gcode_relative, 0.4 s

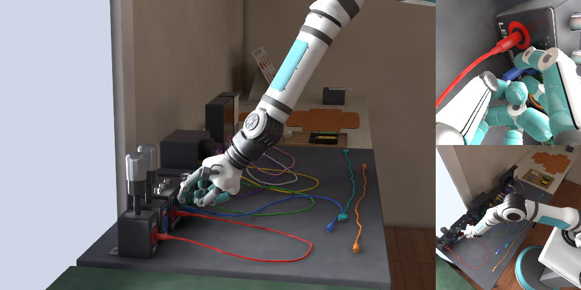R 747 265 42, 64 -1 -77, 22 -95 20, 27, tips 0 17 120, 25 -9 147, 15 21 147, 17 -12 99, 23 8 77. Base. Camera 407 1730 519, 18 -96 -21, -98 -19 0

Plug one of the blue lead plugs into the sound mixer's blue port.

G91 G1 X-13.7 Y1.3 Z-2.6 A-0.1 B1.2 C0.0 S34.2
